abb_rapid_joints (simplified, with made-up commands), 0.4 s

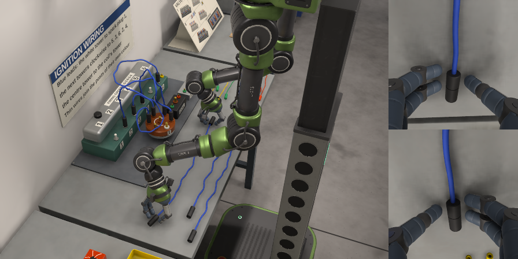R joints -21 -5 80 4 -113 22, 323 -146 10, 5 -17 -98, 100 5 4, 28, tips 0 -23 145, 12 22 146, -12 22 146. L joints 23 -5 80 -29 -100 -32, 328 400 10, 9 16 -98, -97 24 -5, 28, tips 0 23 145, 12 -22 147, -12 -22 147. Torso joints 824. Base. Camera -201 1328 1420, 28 -68 -68, -93 -38 0
T_ROB_R: MoveAbsJ [-21.1,-5.2,79.7,4.1,-112.9,22.5], v10, fine, tool0;
T_ROB_R: g_MoveTo 28.1;
T_ROB_R: Set_thumb [0.0,-22.9,145.4];
T_ROB_R: Set_index [11.5,22.4,146.4];
T_ROB_R: Set_middle [-11.5,22.3,146.3];
T_ROB_L: MoveAbsJ [23.0,-5.4,79.9,-28.8,-100.2,-31.8], v10, fine, tool0;
T_ROB_L: g_MoveTo 27.9;
T_ROB_L: Set_thumb [0.0,22.7,145.1];
T_ROB_L: Set_index [11.5,-22.4,146.6];
T_ROB_L: Set_middle [-11.5,-22.1,146.6];
Set_torso [823.9];
Set_base [0.0,0.0,0.0];

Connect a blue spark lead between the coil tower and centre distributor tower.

T_ROB_R: MoveAbsJ [-21.2,-5.2,79.5,4.1,-112.5,22.5], v10, fine, tool0;
T_ROB_R: g_MoveTo 18.4;
T_ROB_R: Set_thumb [0.0,-17.9,145.4];
T_ROB_R: Set_index [11.5,16.8,146.4];
T_ROB_R: Set_middle [-11.5,18.3,146.3];
T_ROB_L: MoveAbsJ [23.0,-5.4,79.7,-28.8,-100.1,-31.8], v10, fine, tool0;
T_ROB_L: g_MoveTo 17.7;
T_ROB_L: Set_thumb [0.0,17.7,145.3];
T_ROB_L: Set_index [11.5,-17.3,146.5];
T_ROB_L: Set_middle [-11.5,-17.1,146.6];
